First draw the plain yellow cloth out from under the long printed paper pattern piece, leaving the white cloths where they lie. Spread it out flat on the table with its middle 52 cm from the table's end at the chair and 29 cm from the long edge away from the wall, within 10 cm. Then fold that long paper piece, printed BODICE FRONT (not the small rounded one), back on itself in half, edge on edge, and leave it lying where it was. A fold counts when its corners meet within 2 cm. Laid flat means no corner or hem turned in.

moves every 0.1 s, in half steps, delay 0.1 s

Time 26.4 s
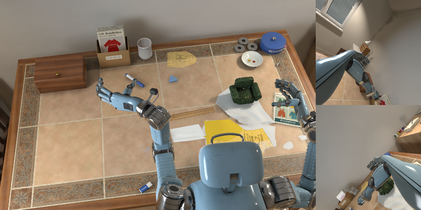C555 R620812482404506529529509595108t516523626i525655627m507655627r489656622l472656603e646868388 L455774469498518598600500502108t516477626i525345627m507345627r489344622l472344603e498843428

hold
Li499500500m500502500
Li497500500m499522502r500512503l500503502
Li494500500m498556491r499548501l502530515
Li493500500m500573472r500579478l507571508
Li494500500m502560455r501575450l509587473
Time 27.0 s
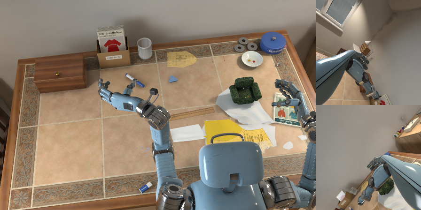C555 R620812482404506529529509595108t516523626i525655627m507655627r489656622l472656603e646868388 L455774469498518598600500502088t516477626i519345627m505400619r488393622l475378618e498843428

Li497500500r501543452l504560449
Lr501514472l502524457
Lm500503494r501503492l501504481
Lr501501497l502500497
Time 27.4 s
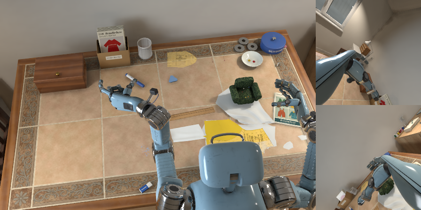C555 R620812482404506529529509595108t516523626i525655627m507655627r489656622l472656603e646868388 L455774469498518598600500502073t516477627i516345627m507431583r490437574l479440569e498843428

Lr501500498l502500497
Ri499500500m500497501
Ri497500500m499472501r499486504l500496503 Ll501500497
Ri494500500m499439489r499447499l502470515 Ll501500497
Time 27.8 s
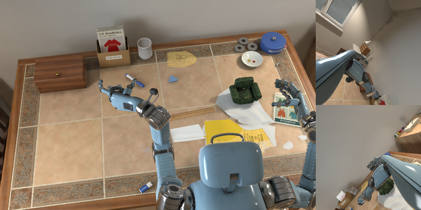C555 R620812482404506529529509595108t516523626i524655627m506648629r488653623l472655604e646868388 L455774469498518598600500502073t516477626i516345627m507431582r491437572l480440566e498843428

Ri493500500m500427467r501418474l507425506
Ri494500500m501446460r502427450l508413471 Ll501500498
Ri497500500r502461454l506440445
Rr501489478l501480457
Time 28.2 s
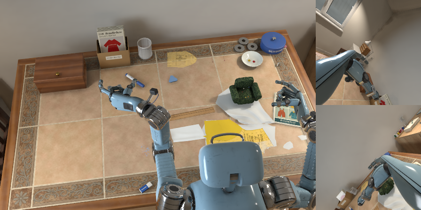C555 R620812482404506529529509595076t516522627i517655627m506574593r489568588l479568597e646868388 L455774469498518598600500502073t516477626i516345627m507431582r491437572l480440564e498843428

Rt500500499m500496492r501499496l500498480
Rt500499499r501499497l501501495
Rt500503501i500495500m500499495r500500495l501500497 Lt500496500i500505500
R498504499500500497500t500509500i500488500l501500498 L503512503497506503500t500492502i500512500
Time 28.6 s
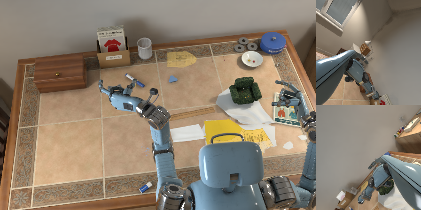C555 R620812482404506529529509595070t516525627i516654627m507569582r491563574l479561564e646868388 L455774469498518598600500502071t516476626i516346627m507431582r491437572l480440564e498843428

R495510496500498494500t500510500i500488500r500500498 L506526505495512503500t500490501i500512500
R492516494501496490500i500488500 L511544509491518508500t500490500i500512500l500500499
R492522491500496487500t500511500i500488500 L515556513488526511500t500487500i500512500e480554459
R491532489500494484500i500488500 L515564516487530512500i500512500e452560446
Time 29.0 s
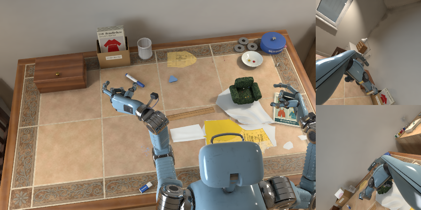C555 R619816481404512527528507596052t516535629i516638627m507569582r491563572l479561563e646869386 L458784472510524596599506488050t516463627i516362627m507431582r491437572l479440563e496851422

R486536488501492480500i500488500 L515568516485530511500i500512500e440556438
R485540487502492479500t500506499i500488500 L518570516485530511500i500512500e455552438
R486540486501492477500t500509500i500495500 L518568516485532511500t500496498i500505500e477548441
R486540486500492479500t500512500i500495500 L517566517485532511500t500493500i500505500e487544444
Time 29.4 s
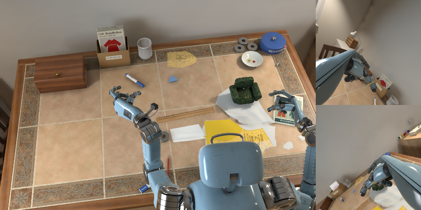C555 R616824478406525522524502597037t516543628i516624627m507569582r491563572l479561563e646870382 L462797475526535590594511469038t516458628i516376627m507431582r491437572l479440563e488860412

R485540487500492479500t500512500i500497500 L517566517485530511500t500489500i500503500e488538446
R485542487501492477500t499500500r500500499 L518568516485530511500t500488500
R485540487501492477500t499500500i500495500m500499497r500500496l501500498 L520568514487530512500t500499500
R486540486500494479500t500501500i500499500m500499500r500500499l501500500 L522566508487530512500t499500500i500504500m500501497r500500498l501500498
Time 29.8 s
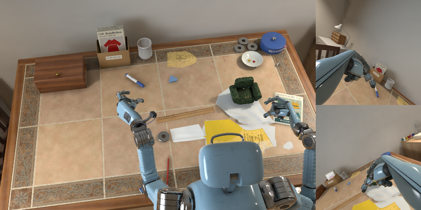C555 R613835475411542516517498598027t516552628i516620627m507570581r491563571l479561562e647870375 L468815478543548576582515444026t517447628i516379627m507431582r491437572l479440563e485871397

R485540487501492477500t500504500i500498500m500499498r500500498l501500499 L524564502485532511500t499500500i500501500m500501500r499500500l501500500
R485540487501492477500i500502500m500500501r500500501l500500502 L525564495485532511500t499496500i500502500m500500498r500500498l501500498
R485540487501492480500t500501500i500499500m500499500l500500501 L527564489485530511500t500496500m500501496r500500497l501500497
R485542487501492480500t499501500m501499497r499500498l500500499 L529562485485530511500i500498500m501500500r500500501l501500501
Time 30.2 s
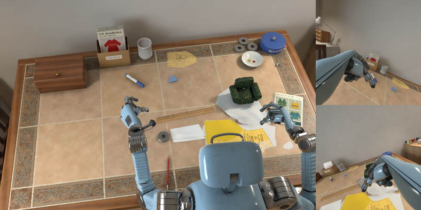C555 R610843472417555512512496599023t517555628i516619627m507570581r491563571l479561562e648870372 L473828477553559561567515427025t516447628i516381627m507431581r491437570l479440562e482874389

R485542487501492477500t499500500i500500501m500499500r499500500l501500500 L529562485485530511500t500499500i500498500m500500501
R483540486501492477500t499502500i500499500m500499498r500500498l501500499 L530562486485530511500t499499500i500501500m500501499r500500501l500500501
R483540486500494479500t500503500i500502500m500500501r500500501l501500501 L531562485487530512500t499497499i500499500m500501500r500500501l500499500
R485542487500494479500 L533564483485532511500t499499500i500502500r500500499
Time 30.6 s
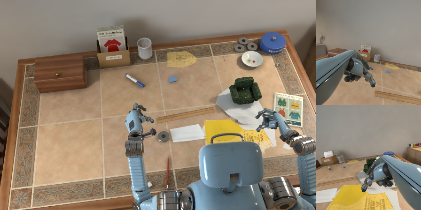C555 R607855469428569508505494600022t517555628i516619627m507569581r491563570l479561562e648870367 L481844472559571539545511412023t516446628i516381627m507431581r491437571l479439562e478877376

R483540486501492477500 L533564483485532511500t500497500i500499500r500500501l501500501
R483542486501492477500e495504488 L531562485485530511500
R485542487500492479500 L531562485485530511500
R487542491501494483500 L531564485484530513500
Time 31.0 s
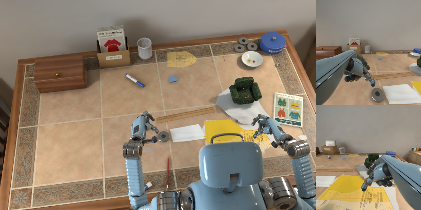C555 R604864466440580504498493600022t517557628i516620627m507570582r491563571l479561562e647871364 L488858468559579517522504403022t517444628i516380627m507431581r491437572l480439563e474877370

R491544492500496487500 L531564485487528512500
R494546495 L530564489489522509500
R497542497500498497500 L525564495493514505500
R500534500 L518558497496506502500
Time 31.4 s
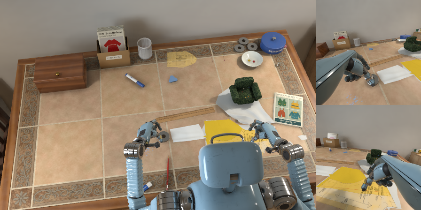C555 R602873465445584503495493600022t517557628i516620627m507570582r491563571l479561562e645872360 L494871465555584501507497400022t517444628i516380627m507431581r491437572l480439563e473877367

R501524498 L511546499
R501514498 L507526501500500500500
hold
R500500500 L500500500
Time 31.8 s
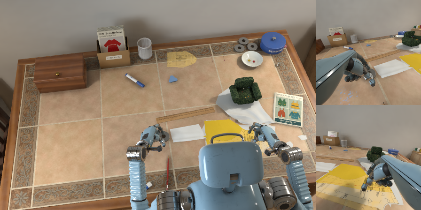C555 R602878465446584503495493600022t517557628i516620627m507570582r491563571l479561562e644872358 L496879465555584500505496400022t517444628i516380627m507431581r491437572l480439563e476879363

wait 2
Le477490491
Le445474482
Le429464479
Le427458480
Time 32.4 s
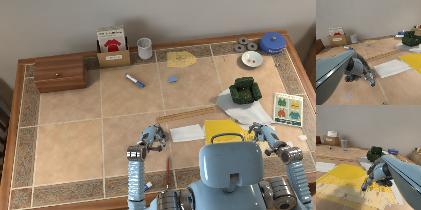C555 R602878465446584503495493600022t517557628i516620627m507570582r491563571l479561562e644872358 L496879465554584500505496400022t517444628i516380627m507431581r491437572l480439563e466874360

Le429452485
Le434448488
Le438444492
Le447448494
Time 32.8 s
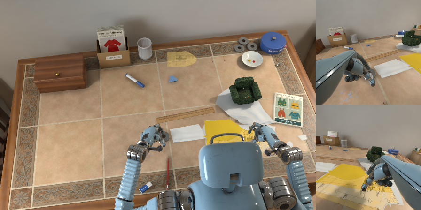C555 R602878465446584503495493600022t517557628i516620627m507570582r491563571l479561562e644872358 L496879465554584499505496400022t517444628i516380627m507431581r491437572l480439563e455866358

hold
hold
L503514500
L506528502
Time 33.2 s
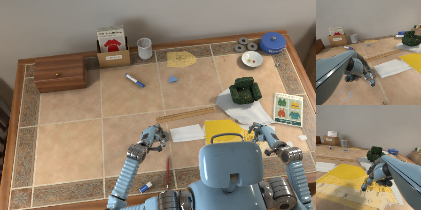C555 R602878465446584503495493600022t517557628i516620627m507570582r491563571l479561562e643872358 L496880465555584500505496400022t517444628i516380627m507431581r491437572l480439563e449860358

L507534501
L507530501
L503518500
L500506500
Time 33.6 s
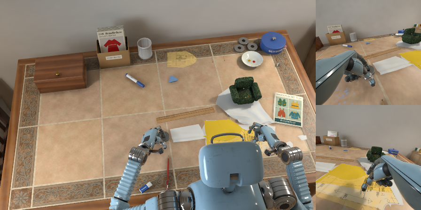C555 R602878465446584503495493600022t517557628i516620627m507570582r491563571l479561562e644872358 L498886465555584500505496400022t517444628i516380627m507431581r491437572l480439563e451862357

hold
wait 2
L500502500
hold
L501504498
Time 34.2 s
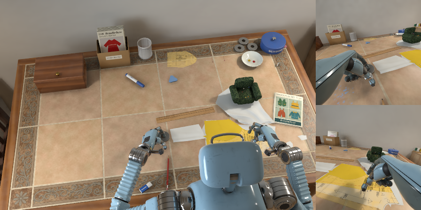C555 R602878465446584503495493600022t517557628i516620627m507570582r491563571l479561562e644872358 L497887465555584500505496400022t517444628i516380627m507431581r491437572l480439563e451862357

hold
L501504498500500500500
hold
hold
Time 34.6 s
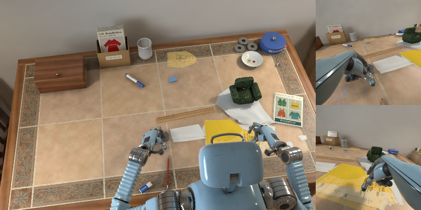C555 R602878465446584503495493600022t517557628i516620627m507570582r491563571l479561562e644872358 L498887465555584500505497400022t517444628i517380627m507431581r491437572l480439563e451863356

L489504507i499499501
L474504515
L462500523
L454498526
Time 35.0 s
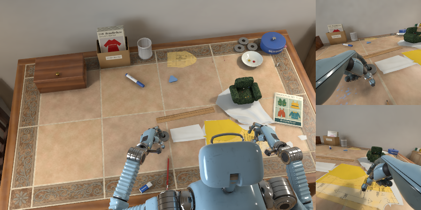C555 R602878465446584503495493600022t517557628i516620627m507570582r491563571l479561562e644872358 L493888468555584500505497400022t517444628i516380628m507431581r491437572l480439563e449861358

L450498528
L449498530i500500499
L452500532
L458500538i501500499
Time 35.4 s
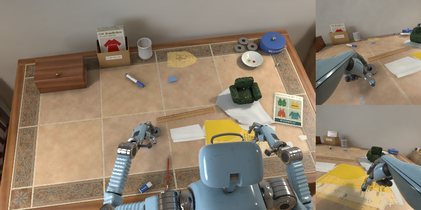C555 R602878465446584503495493600022t517557628i516620627m507570582r491563571l479561562e643872358 L484887474555584500505496400022t517444628i516380627m507431581r491437572l480439563e447857362

L467500542
L473500548i500498500
L479500550
L483500551
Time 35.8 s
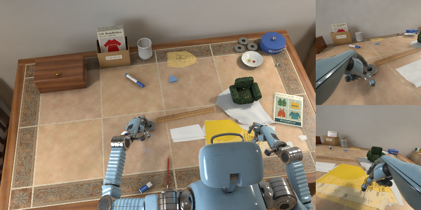C555 R602878465446584503495493600022t517557628i516620627m507570582r491563571l479561562e643872358 L476888485555583499505496400022t517444628i516380627m507431581r491437572l480439563e447855373

L487498544
L490496531i500498501
L494480516502502501500
L503462505504504501500
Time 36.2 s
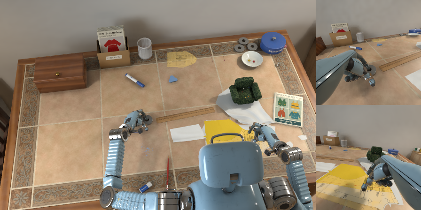C555 R602878465446584503495493600022t517557628i516620627m507570582r491563571l479561562e643872358 L474886492555584499504497400023t517444628i516378628m507431581r491437572l480439563e448853380

L529458493504506501500i500501500
L560466485504510498500
L582482481504512498500
L596496477506512500500
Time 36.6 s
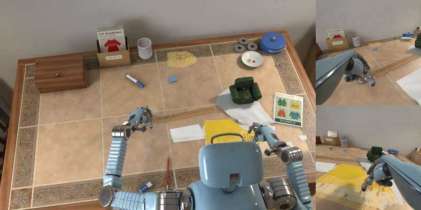C555 R602878465446584503495493600022t517557628i516620627m507570582r491563571l479561562e644872358 L485879489555584498497500400022t517444628i516379628m507431581r491437572l480439563e448854379

L602500476506512500500
L603500477504512498500
L602500479504512498500
L602502476506512500500
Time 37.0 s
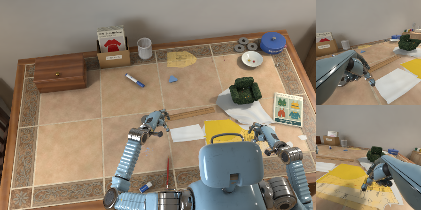C555 R602878465446584503495493600022t517557628i516620627m507570582r491563571l479561562e644872358 L507879484555584497489504401022t517444628i516379628m507431581r491437572l480439563e453859379

L602502476506512500500
L602500476504512498500
L602500476504514498500
L600500478506512500500
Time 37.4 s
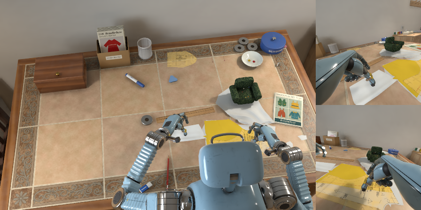C555 R602878465446584503495493600022t517557628i516620627m507570582r491563571l479561562e644872358 L527879479555583495481507402022t517444628i516379628m507431581r491437572l480439563e459864380

L598500478506512500500
L592500478504512498500
L572500483504508498500
L550500487503506500500
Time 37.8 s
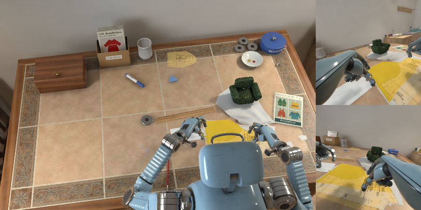C555 R602878465446584503495493600022t517557628i516620627m507570582r491563571l479561562e644872358 L549879474555583494472511405022t517444628i516379628m507431581r491437572l480439563e470871384

L531500492
L520500496501502498500
hold
hold
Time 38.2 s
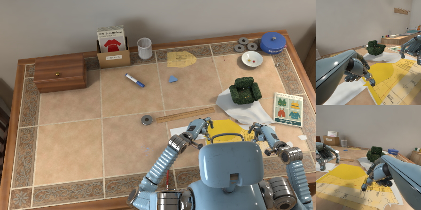C555 R602878465446584503495493600022t517557628i516620627m507570582r491563571l479561562e644872358 L554880473555583494471512405022t517444628i516379628m507431581r491437572l480439563e473872384

hold
R500512500 L500510500
R500524500 L500520500
R500532500 L500526500
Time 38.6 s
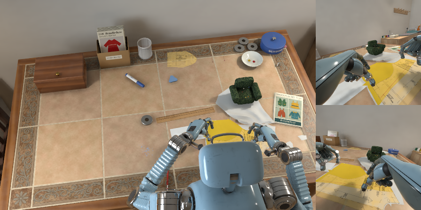C555 R602880465446584503495493600022t517557628i516620627m507570582r491563571l479561562e643872357 L554881473555583494471512405022t517444628i516379628m507431581r491437572l480439563e473872384

R500534500 L498526499
R500532497 L498522499
R501526498500502500500 L499518502
R500514500 L500512500
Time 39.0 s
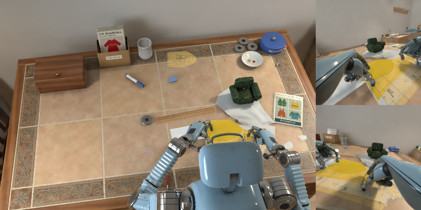C555 R602887465445584503495493600022t517557628i516620627m507570582r491563571l479561562e641873355 L554886473555583494471512405022t517444628i516379628m507431581r491437572l480439563e473873382

hold
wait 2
R500502500
R500506500
R500510497
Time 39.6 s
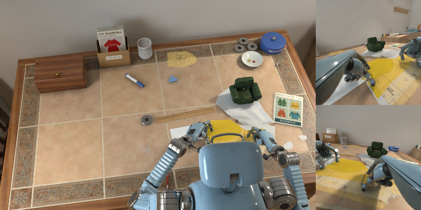C555 R603888465446584503496493600022t517557628i516620627m507570582r491563571l479561562e640873354 L554887473555583494471512405022t517444628i516379628m507431581r491437572l480439563e474873381

R500510497t499501499
R500510500
R500510500
R500510500500500500500t497500500
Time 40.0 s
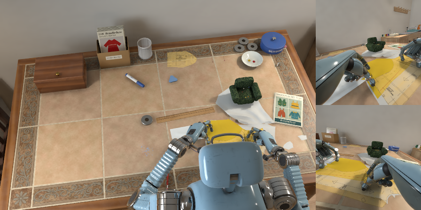C555 R603889465445584503496493600021t518558628i516620627m507570582r491563571l479561562e640873354 L554887473555583494471512405022t517444628i516379628m507431581r491437572l480439563e474873381

hold
Rt496499500
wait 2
Rt496500499 L500504500
L500508500
Rt495500499 L500508500
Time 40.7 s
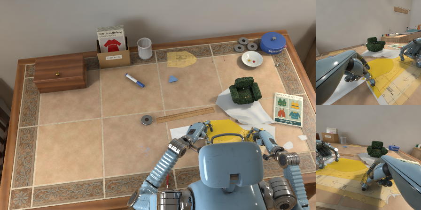C555 R602889465445583503495493600021t517558628i516620627m507570582r491563571l479561562e640873354 L554888473555583494471512405022t517444628i516379628m507431581r491437572l480439563e474874381

R500508500 L502506501
R500508500
Rt495498500 Lt498498499
L500506500
hold
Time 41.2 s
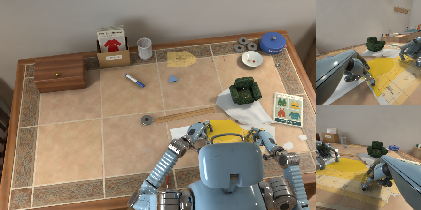C555 R602889465445583503496493600021t516558628i516620627m507570582r491563571l479561562e640873354 L554888473555583494471512405020t517442627i516379628m507431581r491437572l480439563e474873381

Lt497499500
hold
hold
hold
Lt497501499
Rt496498499
Rt495498499
Lt496501500
hold
hold
hold
Lt497501499
L500506500
hold
hold
Lt496502499
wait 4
Rt496498499
hold
L497506500
Rt496498499 L486506498500500503500
L473508495t497503500
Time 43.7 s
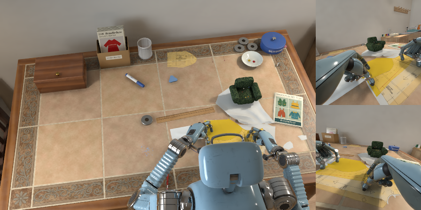C555 R602889465445583503496493600020t516558627i516620627m507570582r491563571l479561562e640873354 L553888473555583494471512405020t516442627i516379628m507431581r491437572l480439563e473873381

L465508494502498504500
L463508495502498507500
L458508493502498507500
Rt496497499 L451508493502498507500t496502499
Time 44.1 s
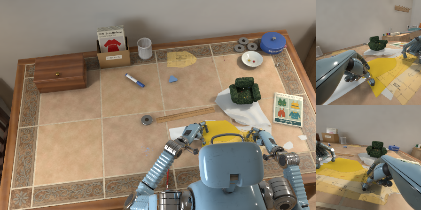C555 R602889465445583503496493600020t516558627i516620627m507570582r491563571l479561562e640873354 L546888472552585495471512405021t516443628i516379628m507431581r491437572l480439563e468871378

L445506490504498508500
L442506491504498508500
L441504489504498508500
L441504489504496508500
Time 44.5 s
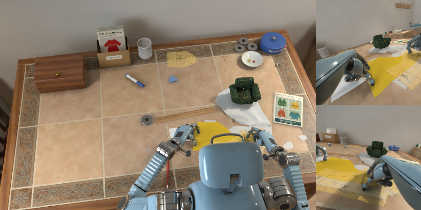C555 R602889465445583503496493600020t516558627i516620627m507570582r491563571l479561562e640873354 L536888470549587498473513405021t516442627i516379628m507431581r491437572l480439563e462869374

Rt496497499 L441504489504496508500
L441502489504498508500
Rt496496499 L441502489504498508500
L441500489504498508500
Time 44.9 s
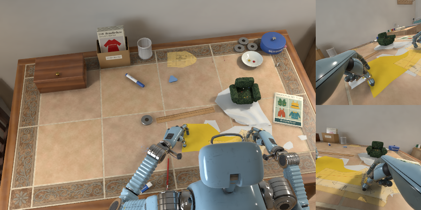C555 R602889465445583503496493600020t516558627i516620627m507570582r491563571l479561562e640873354 L521888468543590502474514404021t516442627i516379628m507431581r491437572l480439563e452863367

L444500489504498508500
L448500490502498507500
L458502493502498504500
L473506495502498504500
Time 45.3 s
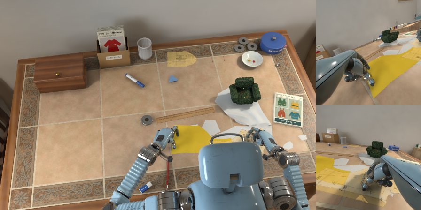C555 R602889465445583503496493600021t516558627i516620627m507570582r491563571l479561562e640873354 L509888466538592504475515404021t515443627i516379628m506431581r491437572l480439563e446857362

L486506498t498502500
hold
hold
hold
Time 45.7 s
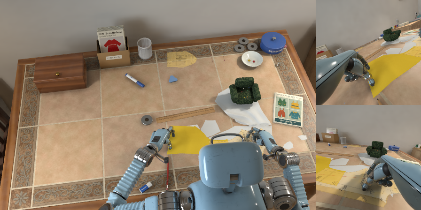C555 R602889465445583503496493600021t516558627i516620627m507570582r491563571l479561562e640873354 L507888466537593505476515404021t516443627i516379628m506431581r491437572l480439563e445856361

Lt498501499
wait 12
Rt496496500 Lt498503500
hold
hold
hold
hold
hold
hold
Rt497498499 Lt498501500
hold
Lt498501499
Lt498500499
hold
Rt497498499
hold
hold
Rt496498499 L502504501
Lt497502500
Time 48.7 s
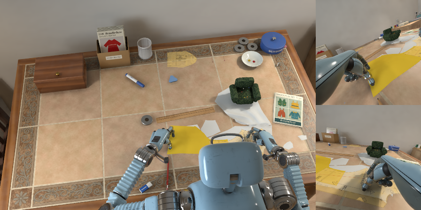C555 R602889465445583503496493600021t516558627i516620627m507570582r491563571l479561562e640873354 L507888466537593505476515404021t516443628i516379628m507431582r491437572l480439563e445856361

hold
Lt497502500
hold
hold
hold
Lt498501499
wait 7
R500488500503496500500
R495468503506490500500 Lt498503500
R467460517508484499500t499499500
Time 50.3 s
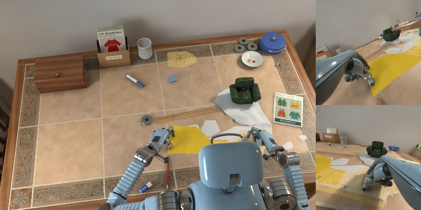C555 R602887465445584503493493600021t515558627i516620627m506570582r491563571l479561562e643872355 L507888466536593505476515404020t516442627i516379628m507431581r491437572l480439563e445856361

R439466529510480498500t501499500
R418480541510478498500t501500500
R406492546510476498500
R402496548510478498500e466516584
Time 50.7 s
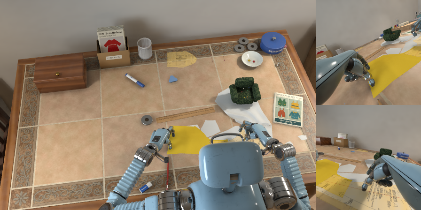C555 R588881472446584500478486597021t517557628i516620627m507570582r491563571l479561562e642874370 L507888466536593505476515404022t516443628i516379628m507431582r491437572l480439563e445856361

R402496548510478498500e460514581 Lt498501500
R402496548508478499500 Lt498500499
R400498549508478499500
R400498549510478498500
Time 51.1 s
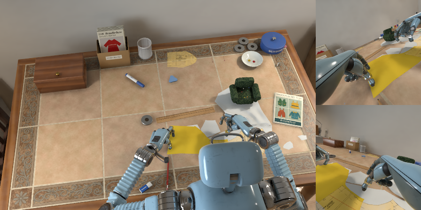C555 R567880482448585496461481590021t517558628i516620627m507570582r491563571l479561562e633876389 L507888466536593505476515404021t516443627i516379628m507431582r491437572l480439563e445856361

R402496548510478498500
R402496548510478498500
R407500544510480498500
R427516533507486501500
